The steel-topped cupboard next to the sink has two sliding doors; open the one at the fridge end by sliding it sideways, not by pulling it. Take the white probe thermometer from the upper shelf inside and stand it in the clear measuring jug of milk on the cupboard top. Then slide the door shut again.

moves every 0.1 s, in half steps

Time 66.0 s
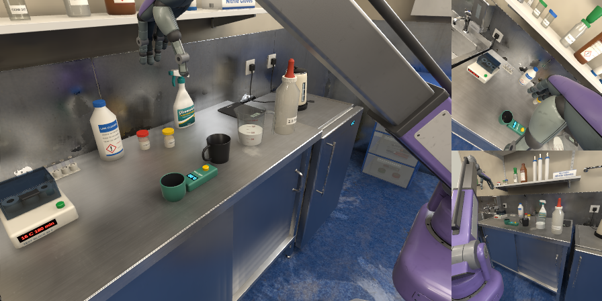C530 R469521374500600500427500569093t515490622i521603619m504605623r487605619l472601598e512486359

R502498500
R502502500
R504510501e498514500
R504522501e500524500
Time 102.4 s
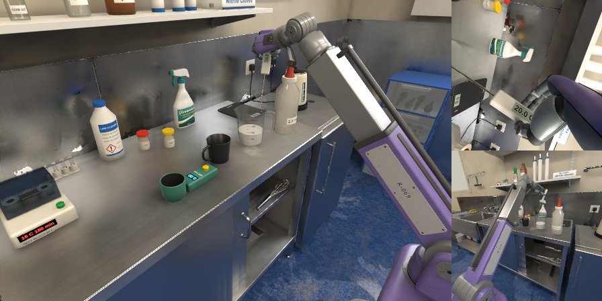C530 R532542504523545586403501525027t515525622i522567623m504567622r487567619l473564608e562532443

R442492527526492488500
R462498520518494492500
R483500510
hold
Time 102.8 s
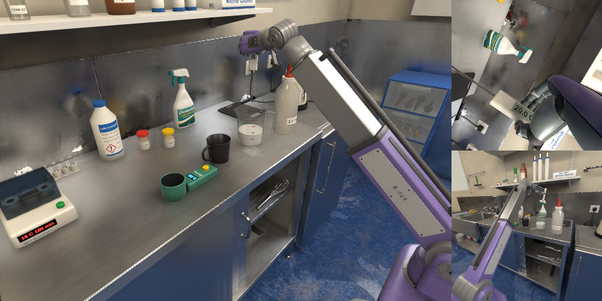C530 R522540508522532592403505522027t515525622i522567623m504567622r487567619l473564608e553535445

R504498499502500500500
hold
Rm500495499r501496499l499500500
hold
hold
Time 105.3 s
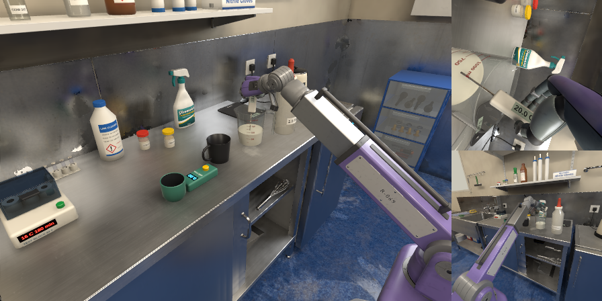C530 R524584510520552583402503522027t515525622i522567623m504567623r487567619l473565608e558566450

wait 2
R502498499
R502500499
R502504499
R502506500
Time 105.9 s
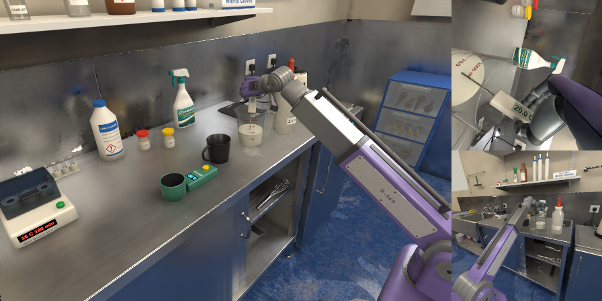C530 R524584510520552583402503522027t515525622i522567623m504567623r487567619l473565608e558566450

R502504500
R502504500
R502504499
R502504499
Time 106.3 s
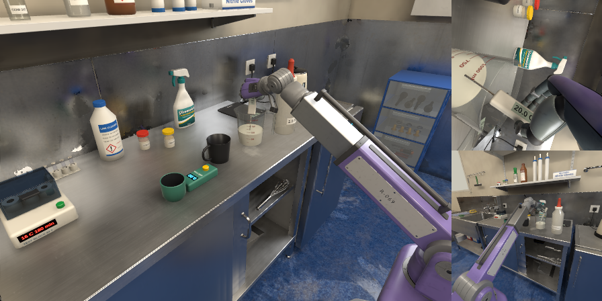C530 R524586510520552583402503522027t515525622i522567623m504567623r487567619l473565608e558568450

R502504500
R502504500
R502504500
R502502499
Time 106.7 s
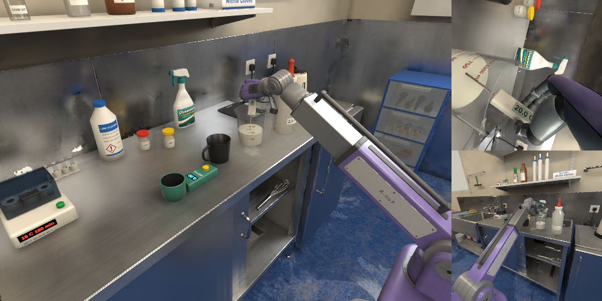C530 R524587510520553583402503522027t515525622i522567623m504567623r487567619l473565608e558569450

R502496499
hold
R502496500
hold
hold
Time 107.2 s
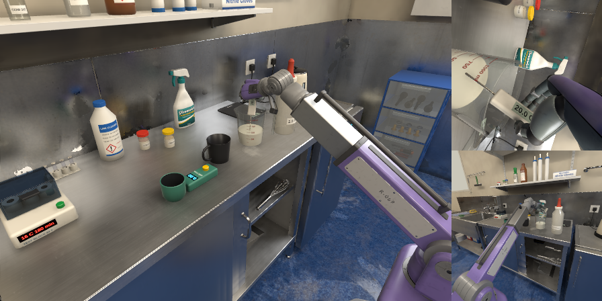C530 R524587510520553583402503522027t515525622i522567623m504567623r487567619l473565608e558569450

hold
Rt500511498i499493499m500497499r500499500
Rt499500500i500499500m500501500r500501500
Rt500499500i500501500l500501500
Rm500501500r500501500
Rt500500499i500501500m500501500r500501500l500502500
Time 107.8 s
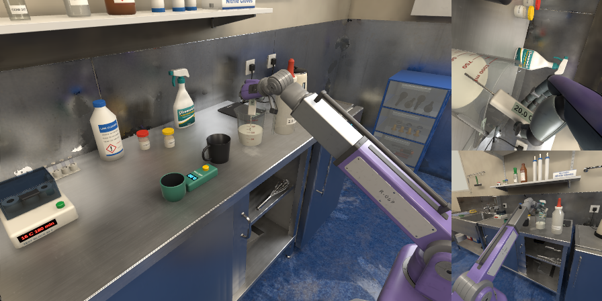C530 R524587510520552583402503522031t515523622i522569623m504569623r487568619l473565608e558569450

Rt500499500i500501500m500501500r500502500l500502500
Rt500496500i500505500m500505500r500505500l500505500
Rt500494500i500507500m500507500r500507500l500509499
Rt500497500r500506500l499510499
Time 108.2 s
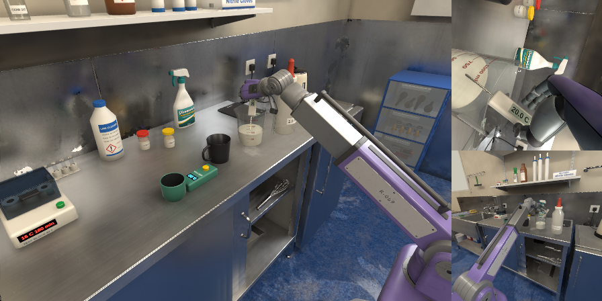C530 R524587510520552583402503522039t515520622i522573623m504573623r487573619l474571608e558569450

Rl499508499
Ri499501500
Rl500501500
R501494496t500499500i500502500m500502500r500502500l500502500
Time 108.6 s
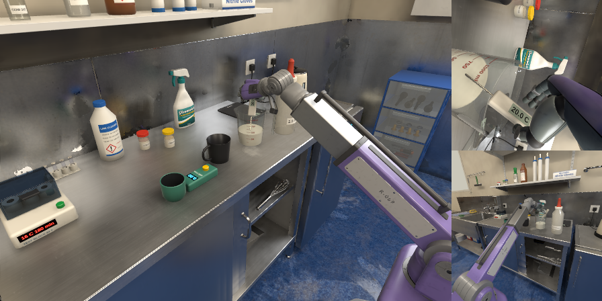C530 R524587510520552583402503522043t515519622i521576623m504576623r487576619l473579607e558569450

R499488487t500496500i500504500m500504500r500504500l500504499
R499482479l500503499
R501476471498502501500
R508476465493506504500t500505500i500499500m500494500r500495500l500497501
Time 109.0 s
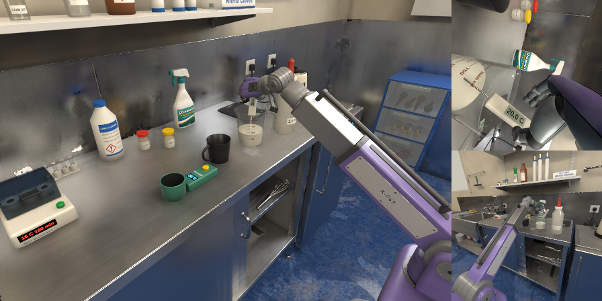C530 R524583506520553582403502522050t515515622i521580623m504580623r487580619l473582606e557566446

R522478458486514509500i500495500m500494500l500494501
R539482456478524513500i500492500m500494500r500495500l500493501
R554490455471532518500t500504500m500497500r500496500l500498500
R568500455464538520500t500501500i500495500l500498500
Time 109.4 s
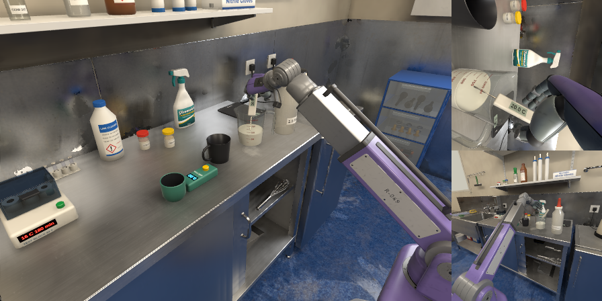C530 R531581497526566570407498537037t515521622i521573623m504573623r487574620l473575607e560559440

R576506456460542521500t500509498i500494499m500496499
R577512461460542523500t500501500i500500499m500499500
R575518462460544523500i500502500
R574528464458544521500
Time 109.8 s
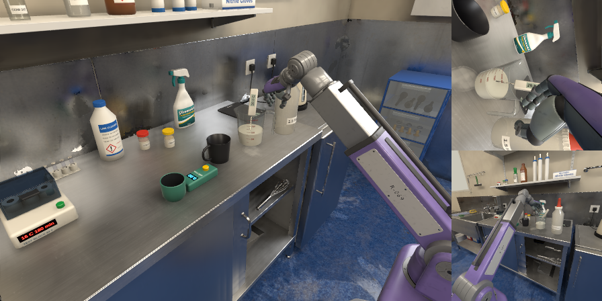C530 R546584486529587539423497564032t515524622i521571623m504571623r487572620l473575607e570555438

R571536468458544521500m500501500
R568544473458546521500
R563552476458546521500
R560558481458544521500
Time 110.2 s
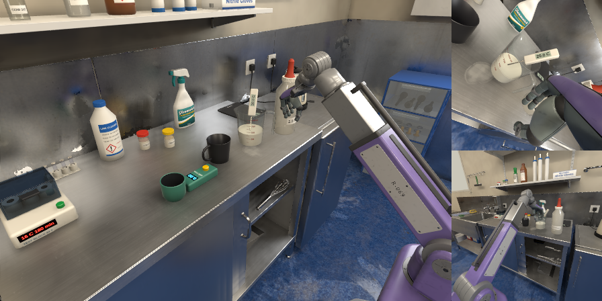C530 R560594479521598503447509584034t515523622i521572623m504572623r487572620l473574607e580557441

R559564483460544521500
R557568485459546519500
R553572486459544519500
R550574489459544519500
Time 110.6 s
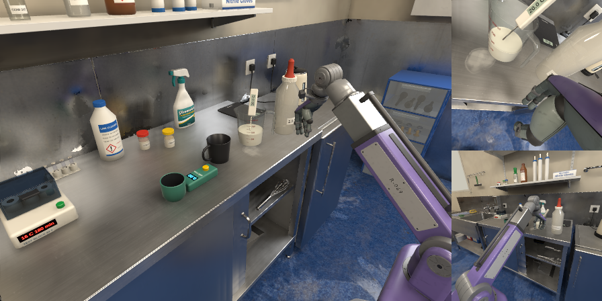C530 R571608474501595470473529592034t515523622i521572623m504572623r487572620l473574607e592567447

R548576489459544517500
R545576490459544517500
R543578492461544517500
R539580493459544515500
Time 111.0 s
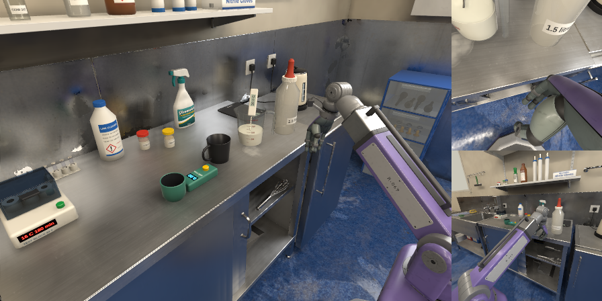C530 R579625471475581447497554584034t515523622i521572623m504572623r487572620l473574607e606582454

R534580494459542515500
R530580493457542515500
R527578492458542513500
R522578493456542510500
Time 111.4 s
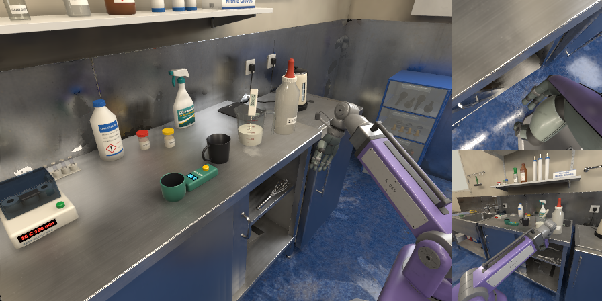C530 R585641468448557437513578561034t515523622i521572623m504572623r487572620l473574607e617600459

R518576492456540510500
R513574491455540510500
R505570489453540505500
R497566487452536503500
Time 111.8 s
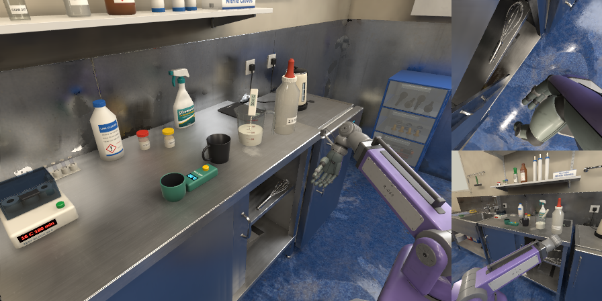C530 R586656467426531441519595526034t515523622i521572623m504572623r487572620l473574607e625619462

R486564482448534502500
R476562480447532500500
R465556475448530496500
R454554470446528493500
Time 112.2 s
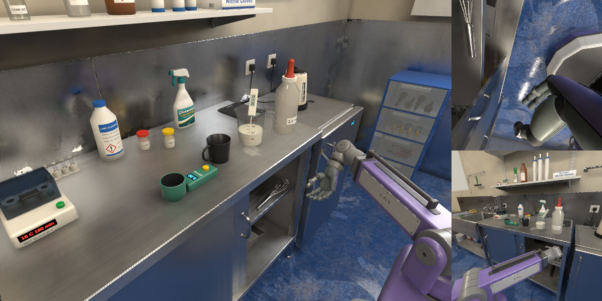C530 R581669463412509453520597483034t515523622i521572623m504572623r487572620l473574607e626636463

R446550469446526493500
R438548465444526493500
R433546462442524492500
R431544461443522490500
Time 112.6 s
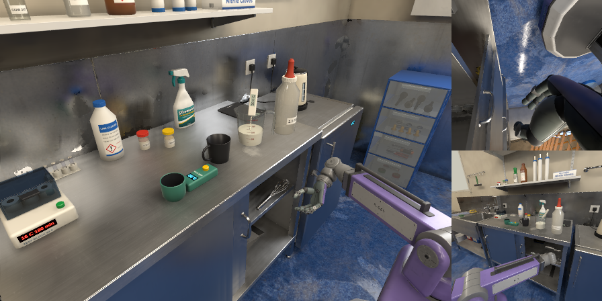C530 R567679456405497470516580442034t515523622i521572623m504572623r487572620l473574607e618652461

R427542460445522491500
R424542457445522491500
R422540457443522490500
R421538459443520490500
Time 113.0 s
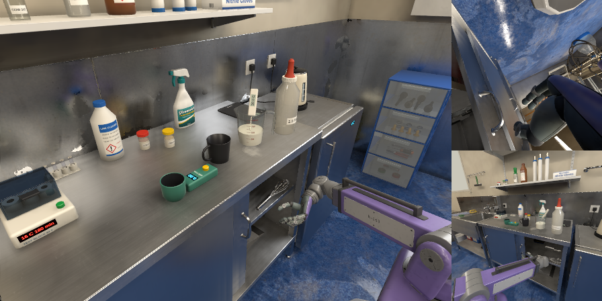C530 R551688448401494488508547412034t515523622i521572623m504572623r487572620l473574607e608667455

R421538459443520490500
R423534461448518492500
R428528466456516494500
R434520476468512495500
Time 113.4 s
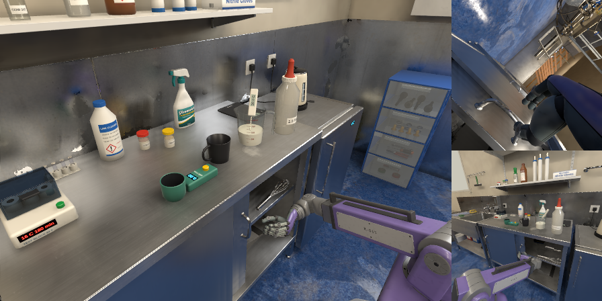C530 R535695441400498503497510401034t515523622i521572623m504572623r487572620l473574607e597680447

R440512486479508495500
R448506494490504498500
R455500500
R465498502500500502500t500504500i500495500m500496500r500496500l500492501
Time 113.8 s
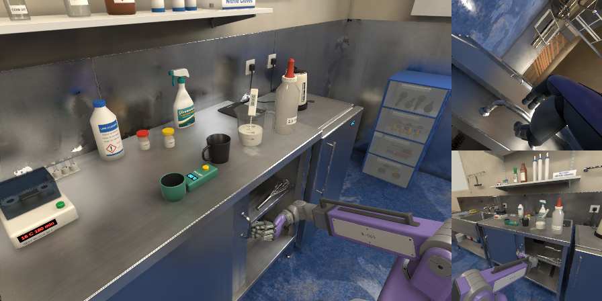C530 R523698439400500507493500400034t515523622i521572623m504572623r487572620l473574607e588683445

R473498502t500505500i500493500m500495500r500495500l500490501
R483498502t500505500i500493500m500495500r500495500l500493500
Rt500505500i500493499m500495500r500495500l500501500
Rt500504500i500493499m500495500r500495500l500501500
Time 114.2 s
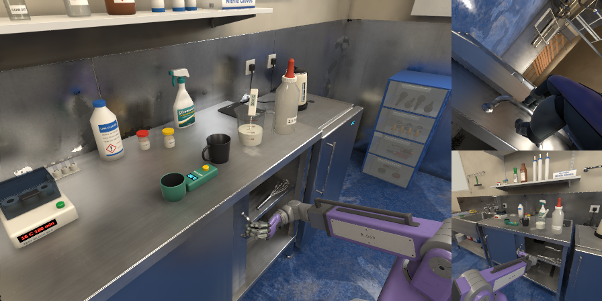C530 R519698440400500507493500400022t515529622i521564623m504566623r487566620l473566608e585683446

Rt500504500m500495500r500495500l500497500
Rt500505500m500495500r500495500l500501500
Rt500505500i500498500m500495500r500495500l500501500
Rt499505500i500501500m500495500r500495500l500499500
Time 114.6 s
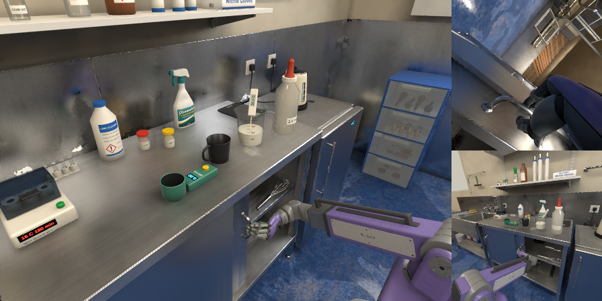C530 R519698440400500507493500400011t516534622i521560622m504560623r487560620l473567608e585683446

Rt499504500i500501500m500494500r500494500l500501500
Rt500505500m500494500r500494500
Rt500505500i500501500m500495500r500500499l500499500
Rt500505500i500503501m500499500l500502500
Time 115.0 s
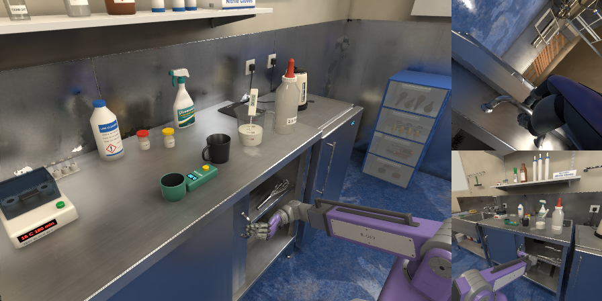C530 R519698439400500507493500400003t515540622i521561622m504554624r487557620l473567608e585683446

R503498503i500503501m500498499r501499499l500501500
R510498509500502500500t501504498i500499500m500496498l500498500
R518498519500504500500t502512494i500493498m500493497l500494500
R531498532500506500500t503519489i499488497m501489495r501494498l500491500
